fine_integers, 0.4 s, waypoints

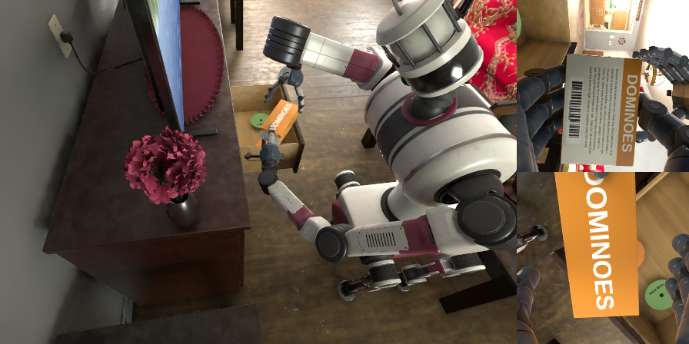R 440 -438 385, 17 23 -96, 81 -59 0, 123, tips 0 -71 145, 23 70 147, 0 70 147, -23 70 147. L 507 -350 306, -19 -98 1, -1 2 100, 55, tips 0 35 145, 23 -38 146, 0 -38 147, -23 -38 147. Camera 711 401 1117, -13 -57 -81, -99 15 5
43987,-43847,38498,-26610,-13448,-3876,12348,0,-7131,14529,2303,6987,14664,0,6987,14664,-2303,6987,14664,50662,-35023,30627,15504,-1599,-1448,5485,0,3486,14472,2303,-3765,14631,0,-3769,14650,-2303,-3777,14652

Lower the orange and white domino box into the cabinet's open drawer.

43953,-43774,38565,-26603,-13448,-3881,12426,0,-7210,14527,2303,7022,14653,0,7022,14653,-2303,7022,14653,50711,-35198,30727,15440,-1480,-1498,3955,0,473,13499,2303,-1974,14334,0,-1969,14352,-2303,-1998,14367
